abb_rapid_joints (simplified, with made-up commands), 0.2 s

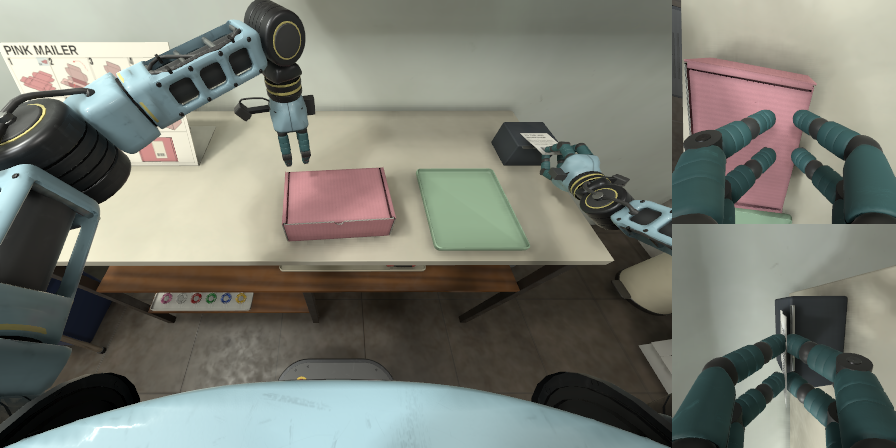R joints 72 79 -101 81 -53 -19 -33, 623 -563 855, 96 -17 -22, -22 1 -97, 0, tips 19 -4 130, 19 7 130, -19 6 130, -19 -5 130. L joints 92 20 -82 72 89 -98 -115, 548 85 916, 0 0 -100, 97 23 0, 13, tips 19 15 131, 19 -15 131, -19 -15 131, -19 14 131. Torso joints 593. Base. Head 0 56. Camera 124 -3 1280, 55 0 -83, 0 -100 0
T_ROB_R: MoveAbsJ [72.1,79.5,-101.1,80.7,-53.3,-19.3,-33.3], v10, fine, tool0;
T_ROB_R: g_MoveTo 0.0;
T_ROB_R: Set_thumb [18.6,-4.1,130.4];
T_ROB_R: Set_index [18.6,7.0,130.4];
T_ROB_R: Set_middle [-18.6,6.3,130.4];
T_ROB_R: Set_ring [-18.6,-4.9,130.2];
T_ROB_L: MoveAbsJ [91.9,20.3,-82.3,71.8,89.0,-98.4,-114.9], v10, fine, tool0;
T_ROB_L: g_MoveTo 13.0;
T_ROB_L: Set_thumb [18.8,14.7,131.0];
T_ROB_L: Set_index [18.6,-14.5,131.0];
T_ROB_L: Set_middle [-18.6,-14.6,131.0];
T_ROB_L: Set_ring [-18.6,14.4,131.1];
Set_torso [592.8];
Set_base [0.0,0.0,0.0];
Set_head [-0.1,56.2];

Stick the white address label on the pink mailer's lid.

T_ROB_R: MoveAbsJ [87.5,85.6,-109.3,88.5,-9.9,-12.3,-78.3], v400, fine, tool0;
T_ROB_R: Set_thumb [18.6,7.0,125.1];
T_ROB_R: Set_index [18.6,-10.4,120.9];
T_ROB_R: Set_middle [-18.6,-11.1,120.9];
T_ROB_R: Set_ring [-18.6,12.0,120.0];
T_ROB_L: MoveAbsJ [91.8,20.0,-82.3,71.4,89.0,-98.3,-115.1], v10, fine, tool0;
T_ROB_L: g_MoveTo 13.2;
T_ROB_L: Set_thumb [18.8,14.7,131.1];
T_ROB_L: Set_index [18.6,-14.6,131.2];
T_ROB_L: Set_middle [-18.6,-14.9,131.1];
T_ROB_L: Set_ring [-18.6,14.7,131.2];
